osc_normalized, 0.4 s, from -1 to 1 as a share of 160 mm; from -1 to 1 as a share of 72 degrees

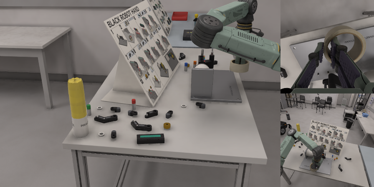R 491 -214 120, -1 1 -100, -15 99 1, 15. Base. Camera 164 1204 609, 48 -77 -43, -85 -52 -2

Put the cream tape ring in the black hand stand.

[0.471, -0.290, -0.186, 0.001, -0.002, -0.080, 1.00, 0.000, 0.000, 0.000]
